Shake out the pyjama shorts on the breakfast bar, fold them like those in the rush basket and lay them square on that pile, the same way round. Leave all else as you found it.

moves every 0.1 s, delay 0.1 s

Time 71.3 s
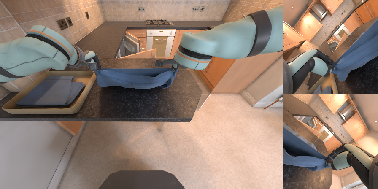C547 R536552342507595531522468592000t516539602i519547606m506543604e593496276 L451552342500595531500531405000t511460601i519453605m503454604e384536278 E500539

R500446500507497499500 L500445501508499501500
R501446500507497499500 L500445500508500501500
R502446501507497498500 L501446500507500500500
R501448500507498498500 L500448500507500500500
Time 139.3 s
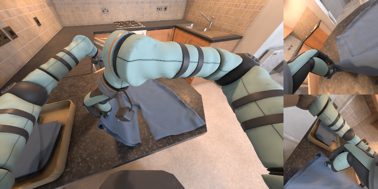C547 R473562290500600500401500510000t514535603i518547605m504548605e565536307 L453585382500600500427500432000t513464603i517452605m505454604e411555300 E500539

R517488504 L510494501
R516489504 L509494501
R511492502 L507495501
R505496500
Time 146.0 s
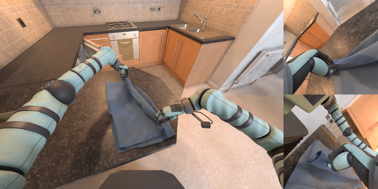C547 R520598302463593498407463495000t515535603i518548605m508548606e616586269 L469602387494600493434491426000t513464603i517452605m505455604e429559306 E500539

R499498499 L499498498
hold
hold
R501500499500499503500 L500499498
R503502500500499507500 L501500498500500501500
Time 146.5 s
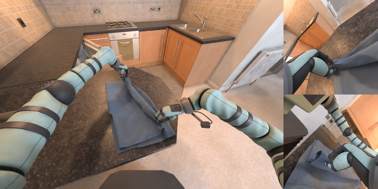C547 R520598302461592498408461494000t515535603i518548605m508548606e616587268 L469602387494600493434491426000t513464603i517452605m505455604e429559306 E500539

R504504500499499508500 L502501499
R505505499499499508500 L502501499499500500500
R505505500499498510500 L502501498499500500500
R505506500499498511500 L502502498499500501500
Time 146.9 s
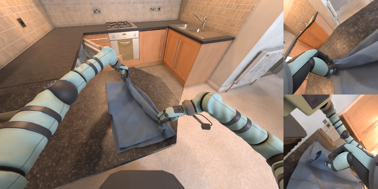C547 R522600302449586495414449493000t515535603i518548605m508548606e616593262 L470603388494599492434490426000t513464603i517452605m505455604e432559306 E500539

R506507500499498512500 L502503499
R507507500499498513500i498476487 L503502499499500501500
R506507500499498512500 L503502498
R505506500499498512500 L502502498500500501500
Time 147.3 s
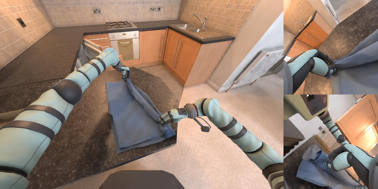C547 R524603303434575492426434492000t516535603i518548605m508548606e613601255 L471605388492599491434488426000t513464603i517452605m505455604e435559306 E500539

R504506500499498510500 L501502498500500501500
R504505500500499509500 L502501498499500501500
R503504500500499508500 L502501498
R503503500499499506500 L501500498
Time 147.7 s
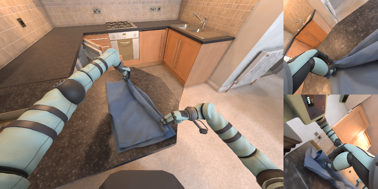C547 R526606303424564490437423491000t516536603i518548605m508549606e609607251 L472606388491599490434486426000t513464603i517452605m505455604e439559307 E500539

hold
R500499499500500501500
hold
hold
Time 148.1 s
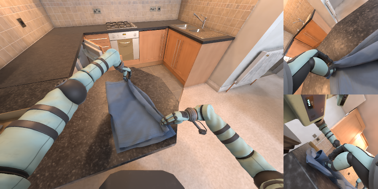C547 R527606304422562489439421491000t516536603i518548605m508549606e609608250 L473607388491599490434486426000t513464603i517452605m505455604e439559307 E500539

hold
L501499498i499524488
L503499499t503476487i499518491m499505497
L506499499503500498500t501497498i500503498m499496500
L509498499506500495500t500505501i500499500m499496501
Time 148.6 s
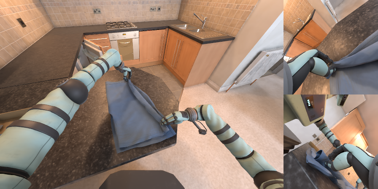C547 R527606304422562489439421491000t516536603i518548605m508549606e609608250 L474607389491599490434487426000t513464603i518453605m504454604e440559307 E500539

L511499499507500493500t500513502i500492501m499490502
L513499500507500493500t500511502i500495501m499495502
L514499500507500494500t500515501i500490501m500493501
R500499499 L516498500506500494500t500512500i500490500m500491500
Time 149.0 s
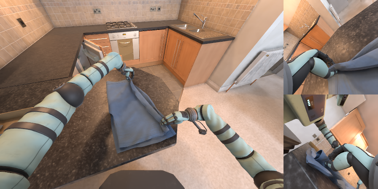C547 R527606304422562489439421491000t516536603i518548605m508549606e609608250 L480607390500600501433501425016t513475605i518447606m503446606e435563306 E500539

L516497500506500494500t500514500i500486500m500486500
L515493500506500495500t500513500i500485500m500484500
L510485497504500496500
L506478493502500497500t500494500i500506500m500506500
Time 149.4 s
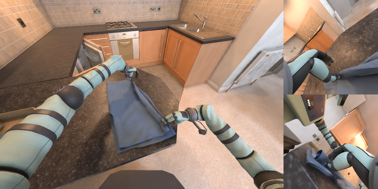C547 R527606304422562489439421491000t516536603i518548605m508549606e608608250 L486606391507599509434511426042t512488605i518433606m503433606e434565305 E500539

L499477490i500508500m500505500e485491500
L494480487501501499500t500493499i500510499m500505499
L491480484501502499500t500495499m500505499
L490480481501502499500t501494499i500505499m500504499
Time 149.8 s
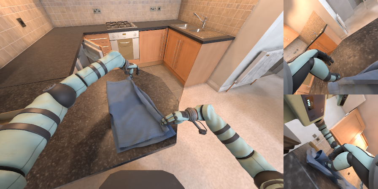C547 R527606303422562489439421492000t516536603i518548605m508549606e609608250 L486596387510599511434515427034t512484605i518438605m503435605e424561304 E500539

L489481477t500499500i500501500m500502500
L489483474501502499500t500498500i500502500m500501500
L489488471501504498500t501486497i499510498m500505499
L489493468500505498500t500497500i500504500m500504500
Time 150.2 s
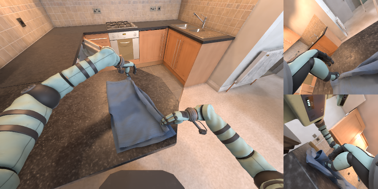C547 R527606304422562489439421491000t516536603i518548605m508549606e609608250 L482589377512598513432518429028t513481604i518441605m503438605e411560300 E500539

L491495467500505499500t500494500i500508500m500509500
L492496468500506499500t499501501i500501501m500510501
L493497470500506499500t500499501i500503501m500504501
L495498472500505499500t500498500i500503500m500505500
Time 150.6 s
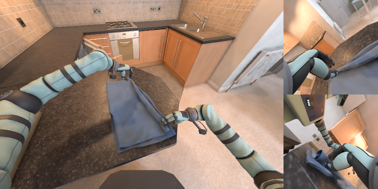C547 R527606304422562489439421491000t516536603i518548605m508549606e609608250 L479587363515598513427520435013t513474604i518448605m503448605e400561294 E500539

L496498475500504499500t500497500
L497498479500504499500m500502499
L498499487t501485495i499510496m500505498
Lt500499500i500501500m500501500
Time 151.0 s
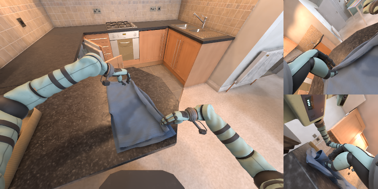C547 R527606304422562489439421491000t516536603i518548605m508549606e609608250 L477587354516598513424521439008t513472604i518451605m503451605e395561290 E500539

Lt500496499i500502499m500501500
Lt501490496i500507498m500504499
Lt500502501i500499501m500500501
Lt501495498i500503499m500502499
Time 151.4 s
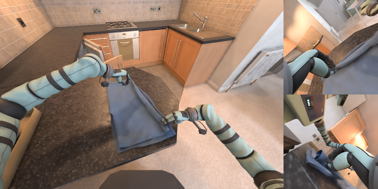C547 R527606304422562489439421491000t516536603i518548605m508549606e609608250 L477587353517598513423521439000t513464602i517456604m503454604e395561290 E500539

Lt500506502i500496501m500497501
L500498500
Lm500497501
hold
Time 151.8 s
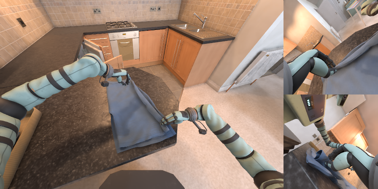C547 R527606304422562489439421491000t516536603i518548605m508549606e609608250 L477587353517598513423521439004t513469604i517452605m503452605e395561290 E500539

hold
L502502494501500500500m500501500
L503505490501499499500t500498500i500501500
L503505489501499498500t501489497i500507498m500504499
L503505489t500499500i500501500m500501500
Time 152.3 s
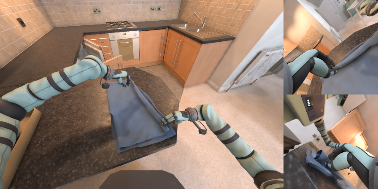C547 R527606304422562489439421491000t516536603i518548605m508549606e609608250 L478589351517598514424522439004t513469604i517452605m503452605e394563289 E500539

L503506489502500499500t501491497i500506498m500504499
L504507490502499498500t499503502i500498501m500499501
L504507490t500497499i500503499m500501499
L505507489501500499500t500504502i500498501m500498501
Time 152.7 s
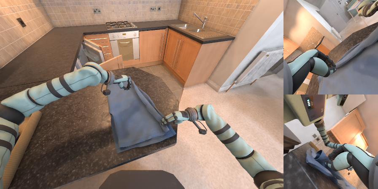C547 R527606304422562489439421491000t516536603i518548605m508549606e609608250 L480592347520597516425525439000t513465604i518455605m503455605e392566287 E500539

L505508489501500498500
L505508489502499498500t500503501
L506508489502499498500
L506509489501499498500
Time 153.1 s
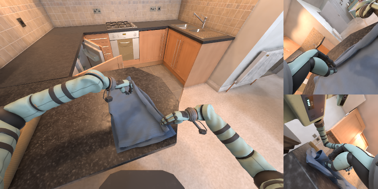C547 R527606304422562489439421491000t516536603i518548605m508549606e609608250 L483596343522596519426529439002t513468605i518453605m503453605e392571285 E500539

L506511490501499498500
L508511489
L510513489
L512515490
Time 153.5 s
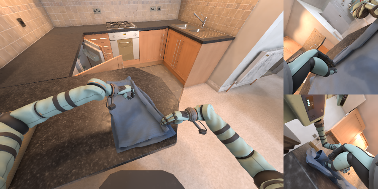C547 R527606304422562489439421491000t516536603i518548605m508549606e609608250 L486602339524595520428531438002t513468605i518453605m503453606e393577284 E500539

L514513492
L515511494
L516506499
L517501504
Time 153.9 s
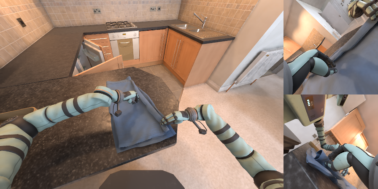C547 R527606304422562489439421491000t516536603i518548605m508549606e609608250 L492608336524595520428531438002t513468605i518453605m503453606e398582285 E500539

L519499507
L522499507
L522499508
L521499509
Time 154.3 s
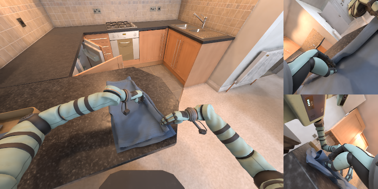C547 R527606304422562489439421491000t516536603i518548605m508549606e609608250 L501608339524595519427531438002t513468605i518453605m503453606e407584290 E500539

L521499509
L520500508
L520500508
L520501508
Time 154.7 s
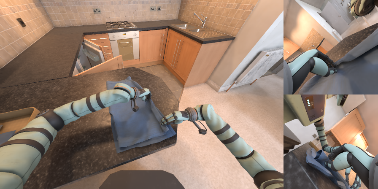C547 R527606304422562489439421491000t516536603i518548605m508549606e609608250 L510609344523595519427530438002t513468605i518454605m503454605e416584295 E500539

L520501509
L519499509
L517494508
L515490506
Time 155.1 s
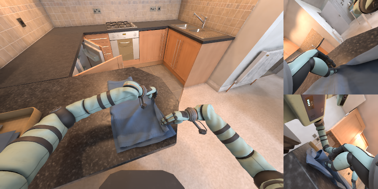C547 R527606304422562489439421491000t516536603i518548605m508549606e609608250 L519609348523595519427530438002t513468605i518453605m503453605e425583298 E500539

L508487505500500500500
L501487503499500501500
L496487503499500502500
L495487503
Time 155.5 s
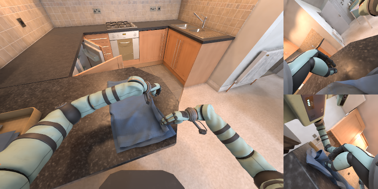C547 R527606304422562489439421491000t516536603i518548605m508549606e608608250 L522605351522596518427529438002t513468605i518453605m503453606e427579300 E500539

L495487503499500501500
L494488503499500502500
L492487503499500501500
L490487502499500501500
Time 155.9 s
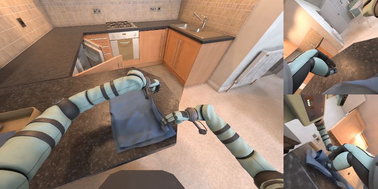C547 R527606304422562489439421491000t516536603i518548605m508549606e608608250 L520600352520596517426526438002t513468605i518453605m503453606e426575302 E500539

L489488502499500501500
L489488502499500501500
L487488501499500501500
L486488500499500501500
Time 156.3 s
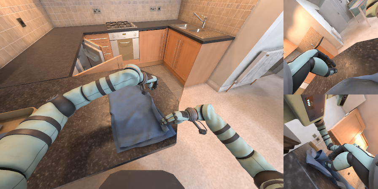C547 R527606304422562489439421491000t516536603i518548605m508549606e609608250 L515595354519597515426524437002t513468605i518453605m503453606e423571302 E500539

L484488500499500501500
L483488500499500501500
L482488500499500502500
L482489500
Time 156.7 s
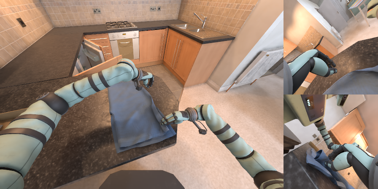C547 R527606304422562489439421491000t516536603i518548605m508549606e609608250 L509591354517597514426522437002t513468605i518453605m503453606e419568302 E500539

L489493500
L496497499
hold
hold
